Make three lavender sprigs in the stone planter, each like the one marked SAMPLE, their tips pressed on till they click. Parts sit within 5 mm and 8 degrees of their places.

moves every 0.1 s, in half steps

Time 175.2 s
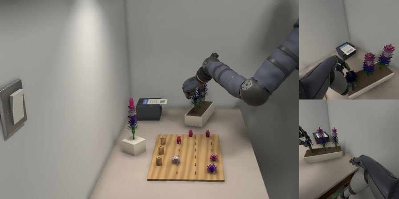C518 R607636678455586478452497587096t515488623i521606624m504606625r487607622l472604602e721603678 L541630664518591538590500456026t515481624i515425625m506456566r490458559l478459553e578594558

Lt501502500m500500506r500501505l501502504
Lm500500505r500500505l500500503
L500486500m500501504l500499503
L500464498r500500502l500500502
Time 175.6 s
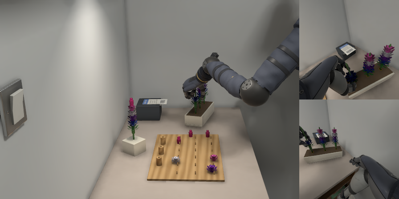C518 R607636678455586478452497587096t515488623i521606624m504606625r487607622l472604602e721603678 L541629664518591538590500456028t515483624i515424625m506456573r490459565l478460558e577594558

L499436496e476478495
L497412495e468468495
L499416476500494500500
L500442445500484500500
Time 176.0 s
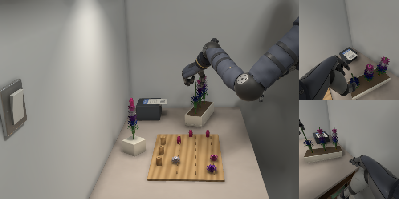C518 R607636679455586478452497587096t515488623i521606624m504606625r487607622l472604602e721603678 L540613662517591539591501458027t515483624i515424625m506457574r490460566l478461559e573589556

L502478418500478498500
L503506405500474498500
L504522399500470500500
L504526399500470500500
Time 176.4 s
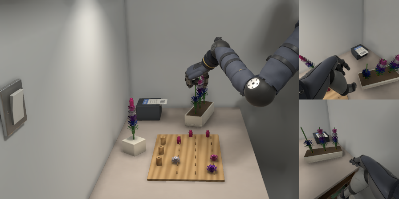C518 R607636678455586478452497587096t515488623i521606624m504606625r487607622l472604602e721603679 L541612642509591541597500477027t515483624i515424625m506457574r490460566l478461559e579590540

L502528399500470500500e543490417
L502528399500470500500
L504528399500470500500
L504530399498470498500
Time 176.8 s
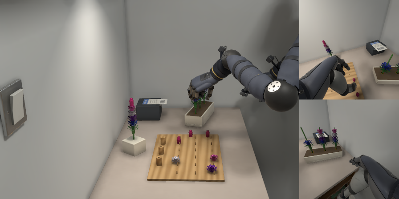C518 R607636678455586478452497587096t515488623i521606624m504606625r487607622l472604602e721603679 L541618620499590543600500500027t515483624i515424625m506457574r490460566l478461559e589587522

L503530401498470498500
L503532401500470500500e543462435
L503532403500472500500e539456438
L503532401500472500500e537452445
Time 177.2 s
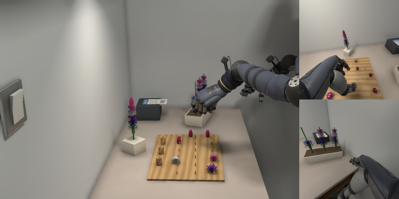C518 R607636679455586478452497587096t515488623i521606624m504606625r487607622l472604602e721603679 L541624600491590542598500520027t515483624i515424625m506457574r490460566l478461559e599579507

L503536401500470500500e534452451
L503536403498470500500
L503536405498472500500
L503538403500472500500
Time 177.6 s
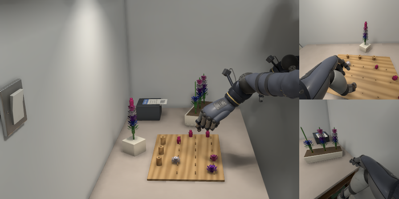C518 R607636678455586478452497587096t515488623i521606624m504606625r487607622l472604602e721603679 L541631579482590539591500541027t515483624i515424625m506457574r490460566l478461559e606568497

L503538403500472498500
L503536403500470498500
L503540411500472500500e507470486
L502546428498478500500e507492494
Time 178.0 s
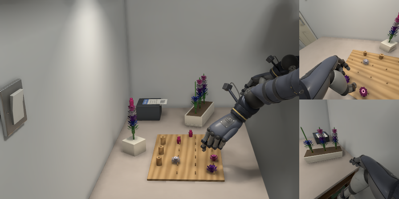C518 R607636678455586478452497587096t515488623i521606624m504606625r487607622l472604602e721603679 L542641555474590534579499562027t515483624i515424625m506457574r490460566l478461559e608559493

L501544451498486500500
L501538477500492500500
L501524496
hold
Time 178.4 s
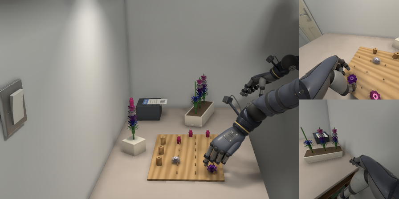C518 R607636678455586478452497587096t515488623i521606624m504606625r487607622l472604602e721603679 L542649548472590532574500567027t515483624i515424625m506457574r490460566l478461559e611563493

hold
hold
L500518500
L500532502
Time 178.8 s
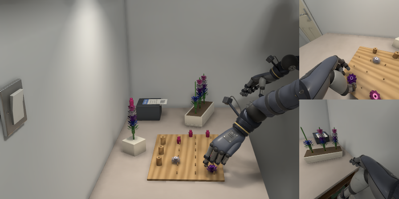C518 R607636678455586478452497587096t515488623i521606624m504606625r487607622l472604602e721603678 L542651548472590532574500567027t515483624i515424625m506457574r490460566l478461559e611564494

L500532502
L500522500
L500510500
hold
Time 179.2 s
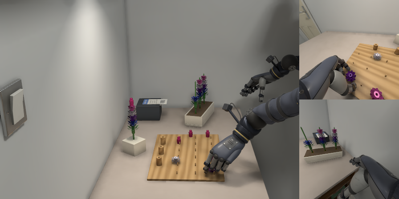C518 R607636678455586478452497587096t515488623i521606624m504606625r487607622l472604602e721603678 L542656548472590532574500567027t515483624i515424625m506457574r490460566l478461559e613569495

hold
Lt500492500i500508500
Lt500498500i500502500l501500500
Lt500494499i501506499m500500499r500500499l501500499
Lt500497500i500504500m500500501r500500501l501500500
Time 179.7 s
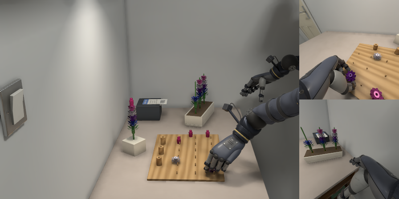C518 R607636678455586478452497587096t515488623i521606624m504606625r487607622l472604602e721603678 L542656548472590532574500567022t515479624i515428625m506457574r490460566l479461559e613569495

Li500503501m500500501r500500501
Lt500499500i500501500
Lt500495499i501505498m500500498r500500498l500500499
L500502500t500491498i501510497m500500497r500500497l500500497
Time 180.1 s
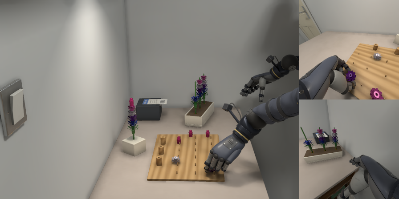C518 R607636678455586478452497587096t515488623i521606624m504606625r487607622l472604602e721603678 L542656548472590532574500567019t515478624i516430625m507457574r490460566l479461559e613569495

Li501509498m500500497r500500497
Lt501490498i501509498m500500497r500500497l501500497
Lm500500497r500500497
Lm500500497r500500497l501499498
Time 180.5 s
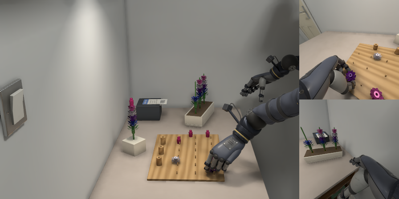C518 R607636678455586478452497587096t515488623i521606624m504606625r487607622l472604602e721603678 L542656548472590532574500567018t515477624i516431625m507457569r490460561l479461555e613569495

Lm500500497r500500497l500500498
L500486500
L500464502m500500497r500499497l500500498
L499446523500506500500
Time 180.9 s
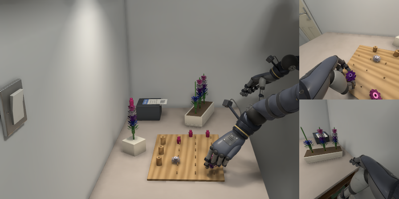C518 R607636678455586478452497587096t515488623i521606624m504606625r487607622l472604602e721603678 L542652548472590532574500567018t515477624i516431625m507457566r490460559l479460553e612566494

L500438553500516500500m500500497l500499499
L498436574500524500500
L498440584500526500500m500499498r500499499l500499499e475500510
L497444587500526500500
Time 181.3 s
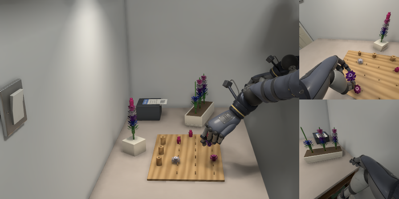C518 R607636678455586478452497587096t515488623i521606624m504606625r487607622l472604602e721603678 L542637566478591536585500553018t515477624i516431625m507456563r490459557l478459551e608563494

L497444587500526500500
L499444588500526500500m500499500r499499499l500499500
L500444590500526500500
L498448591502526500500
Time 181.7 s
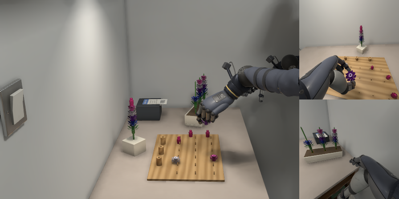C518 R607636678455586478452497587096t515488623i521606624m504606625r487607622l472604602e721603678 L542625585485591539594500535019t515477624i516431625m507455563r490458556l478458551e603571500

L496450591502526500500
L498454593500526500500e456542553
L498458595500526500500e454542559
L497462597500526500500e451540566
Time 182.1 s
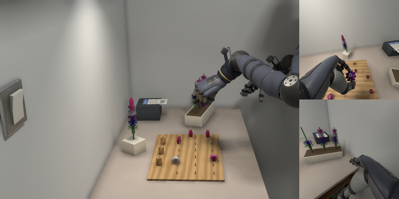C518 R607636678455586478452497587096t515488623i521606624m504606625r487607622l472604602e721603678 L541615606493591542599500516019t515477624i516431625m507455563r490458556l478458551e594580511

L497466599500528500500
L498470601502532500500
L496474601502534500500
L496478601500532500500
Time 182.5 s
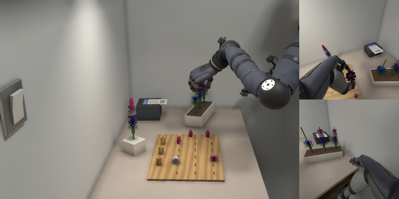C518 R607636678455586478452497587096t515488623i521606624m504606625r487607622l472604602e721603678 L541609628504591542600500492019t515477624i516431625m507455563r490458556l478458551e584587527

L498482603500532500500
L498484603502532500500e458500579
L498486603502530500500e461494580
L497488599500528500500
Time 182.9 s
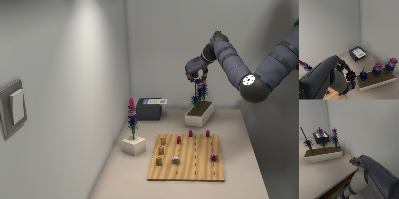C518 R607636678455586478452497587096t515488623i521606624m504606625r487607622l472604602e721603678 L541606651514591540595499468019t515477624i516431625m507455563r490458556l478458551e574588546

L498490591500526500500
L499494570502520500500
L499502541502512500500
L500506516
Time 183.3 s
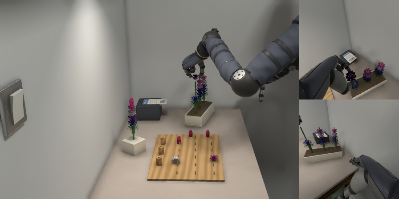C518 R607636679455586478452497587096t515488623i521606624m504606625r487607622l472604602e721603678 L541605664519591537590499456019t515477624i516431625m507455563r490458556l478458551e570586559

hold
L500502498
hold
hold
L498504500
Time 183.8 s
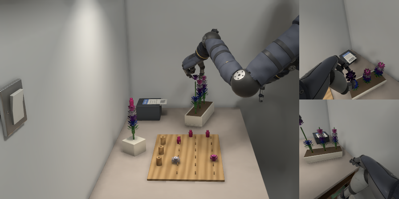C518 R607636679455586478452497587096t515488623i521606624m504606625r487607622l472604602e721603678 L541606664519591538590499456019t515477624i516431625m507455563r490458556l478458551e570587559

L498510500
L498516500
L500520500
L500524500
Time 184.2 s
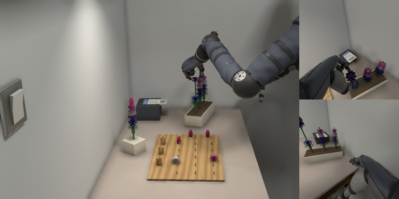C518 R607636678455586478452497587096t515488623i521606624m504606625r487607622l472604602e721603678 L541609665519591538590499456019t515477624i516431625m507455563r490458556l478458551e571588559

L500526502
L500532502
L500538500t502490498r500499500
L500544500
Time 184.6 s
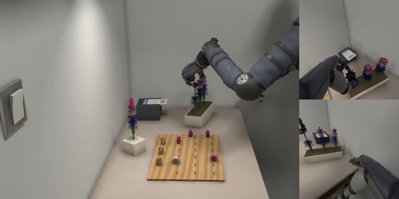C518 R607636679455586478452497587096t515488623i521606624m504606625r487607622l472604602e721603678 L541616665519591538590499456019t515477624i516431625m507455563r490457556l478458551e574590559

L500546500
L500540500
L500532500t501493499i501507499
L500518500t500497500i500502500
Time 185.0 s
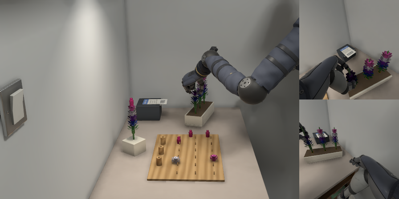C518 R607636678455586478452497587096t515488623i521606624m504606625r487607622l472604602e721603678 L541624665519591538590499456019t516477624i516431625m507455563r490457556l478458551e576593559

Lt500501500i500499500
L500500500t500502500i500499500
hold
hold
L500500500500502500500
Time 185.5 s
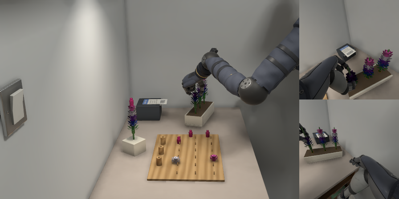C518 R607636678455586478452497587096t515488623i521606624m504606625r487607622l472604602e721603678 L541625665519591538590499456022t516479624i516429625m507455563r490457556l478458551e577593559

hold
hold
hold
L500474500e487488499
L499446496e481480496
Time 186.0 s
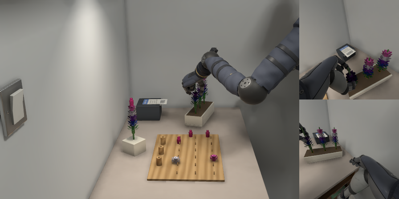C518 R607636678455586478452497587096t515488623i521606624m504606625r487607622l472604602e721603678 L541623665520590538590499455022t516479624i516429625m507455563r490457556l478458551e575592558

L494424483e477472489
L489420468500498500500e476470477
L480456439m500500501e490476447
L474502411t500501500i500498500m500501505r500500503l500500503
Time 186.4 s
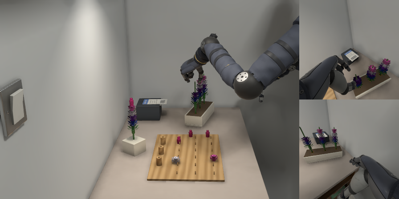C518 R607636679455586478452497587096t515488623i521606624m504606625r487607622l472604602e721603678 L538609657519591538590500456022t516479624i516429625m507455563r490457556l478458551e572587552

L471524398500498500500t499501500m500502507r500502506l501502505
L471530398t499502500i499498500m500501507r500501504l501503504
L472530400500498500500m500500506r500502505l501502504
L472532402i500499500l501501503
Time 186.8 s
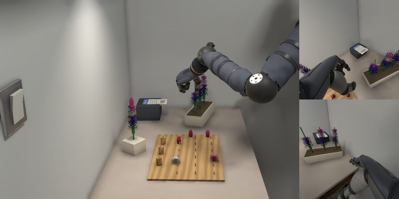C518 R607636678455586478452497587096t515488623i521606624m504606625r487607622l472604602e721603679 L532615635518591538591500458024t515480624i515427625m507457572r490459562l479461556e577583532

L472534402500498500500r500501503l500500502
L472536400m500500501r500500502l500500502
L472536402500498500500
L470536402r500500501e523460446
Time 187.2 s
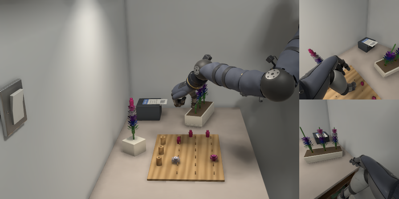C518 R607636678455586478452497587096t515488623i521606624m504606625r487607622l472604602e721603679 L526622616517591539591500459025t515481624i515426625m507456574r490460565l479461559e584577517

L472538404500498500500e520460452
L472540404500496500500
L472544404
L472542404500498500500
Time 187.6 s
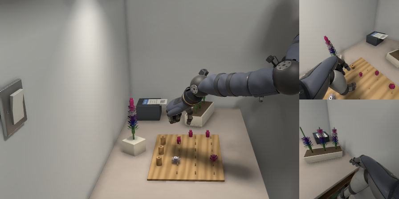C518 R607636678455586478452497587096t515488623i521606624m504606625r487607622l472604602e721603679 L519632592517591539592500461025t515481624i515426625m507456574r490460566l479461560e588569508

L473542406
L473544408500498500500
L478548419
L484552436498498500500
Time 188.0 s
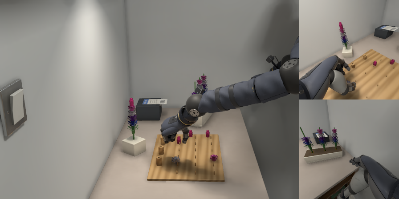C518 R607636678455586478452497587096t515488623i521606624m504606625r487607622l472604602e721603679 L513642572516590540593500462025t515481624i515426625m507456574r490460566l479461560e591569506

L490546465
L495532489
L500518500
hold
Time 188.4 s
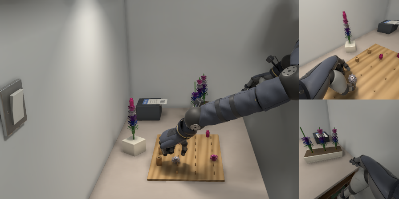C518 R607636678455586478452497587096t515488623i521606624m504606625r487607622l472604602e721603678 L512649567516591539593500463025t515481624i515426625m507456574r490460566l479461560e592574508

hold
hold
L500516502
L502530502
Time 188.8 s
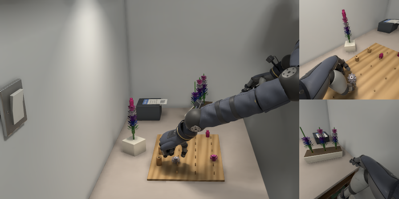C518 R607636678455586478452497587096t515488623i521606624m504606625r487607622l472604602e721603678 L512652568516591539593500462025t515481624i515426625m507456574r490460566l479461560e592574509

L502530502
L500522500
L500512500
hold
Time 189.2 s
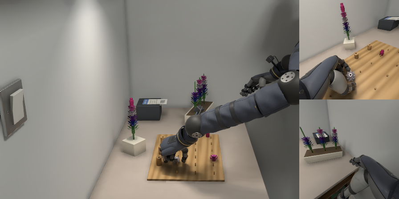C518 R607636678455586478452497587096t515488623i521606624m504606625r487607622l472604602e721603678 L512656568516591539593500463025t515481624i515426625m507456574r490460566l479461560e592578511

hold
Lt500497500i500503500
Lt500493501i500507501
Lt500496500i500503500l500500499
Lt500499500i500502500l501500500
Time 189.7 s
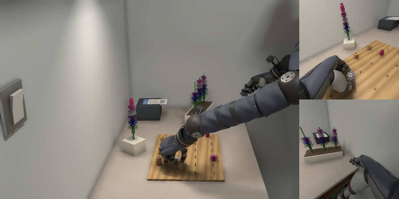C518 R607636678455586478452497587096t515488623i521606624m504606625r487607622l472604602e721603678 L512656568516591539593500463019t515477624i515430626m507456574r490460566l478461559e592578511

Lt500498499i500504499
Lt500493499i500509499m500500498r500500498l500500499
Lt500489498i501512497m500500497r500500497l500500497
Lt501488498m500500497r500500497
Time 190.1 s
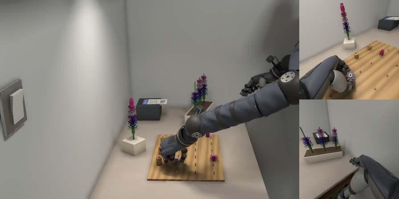C518 R607636678455586478452497587096t515488623i521606624m504606625r487607622l472604602e721603678 L512656568516591539593500463017t515476624i515433625m507456571r490460564l479461557e592578511

Li502511497m500500497r500500497l501499497
Lt501488498m500500497r500500497
Lm500500497r500500497l501499498
Lt500488497m500500497r500500497l500500498
hold
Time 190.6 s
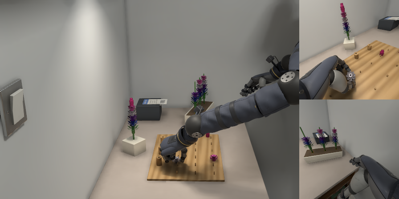C518 R607636678455586478452497587096t515488623i521606624m504606625r487607622l472604602e721603678 L512656568516591539593500463016t516476624i516433625m507456568r490460560l479460554e592578511

L500496500m500500497r500499497l500500498
L500478502
L502454508
L509438531m500499498r500499499l500499499
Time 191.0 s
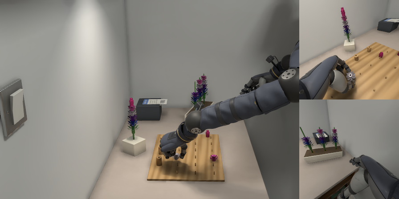C518 R607636678455586478452497587096t515488623i521606624m504606625r487607622l472604602e721603678 L512651568516591539593500463015t515475624i516433625m507456564r490459557l479460552e592575509

L517432558500502500500
L522434573
L524436579502502500500r499499499l500499499
L524438581
